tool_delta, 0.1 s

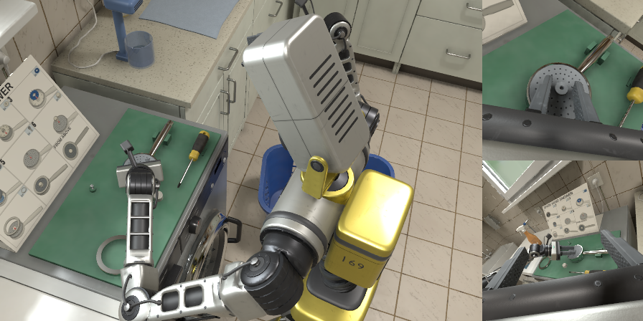R 64 802 1003, -96 15 -22, -16 35 92, 110. L -240 1084 845, -18 60 78, 97 0 23, 32. Base. Camera 1996, 3 78 62, 100 -3 0

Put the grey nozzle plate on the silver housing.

R500500500 L512490486500500500500 B500500500
